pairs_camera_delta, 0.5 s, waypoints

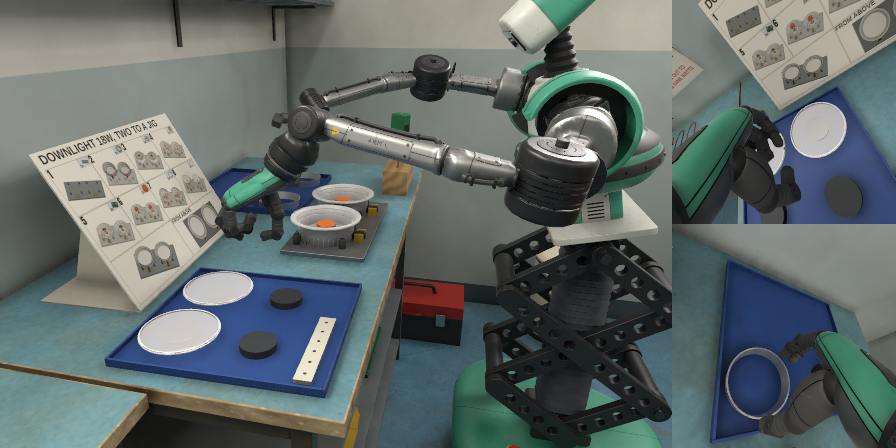R -136 -123 1326, 1 93 36, -73 -24 64, 80, tips 15 -1 124, 24 94 125, 7 94 125, -10 40 66, -22 39 59. L -136 31 821, 1 93 36, 100 2 -6, 14, tips 17 -26 106, 18 -68 108, 6 -44 74, -10 -40 66, -21 -39 59. Base. Camera 1229, 0 -93 -36

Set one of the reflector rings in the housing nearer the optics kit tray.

R: position x=-13 y=+4 z=+7 rotation rx=+0.0 ry=-0.6 rz=+0.3 grip=-1 thumb thumb_x=+0 thumb_y=+0 thumb_z=+0 index index_x=+0 index_y=+0 index_z=+0 middle middle_x=+0 middle_y=+0 middle_z=+0 ring ring_x=+0 ring_y=+0 ring_z=-1 little little_x=+0 little_y=+0 little_z=-1 | L: position x=+0 y=+0 z=+0 rotation rx=+0.1 ry=+0.1 rz=+0.0 grip=+1 thumb thumb_x=+0 thumb_y=+1 thumb_z=+0 index index_x=+0 index_y=+0 index_z=+0 middle middle_x=+0 middle_y=+0 middle_z=+0 ring ring_x=+0 ring_y=+0 ring_z=+0 little little_x=+0 little_y=+0 little_z=+0 | base forward=+0 left=+0 turn_left=+0.0
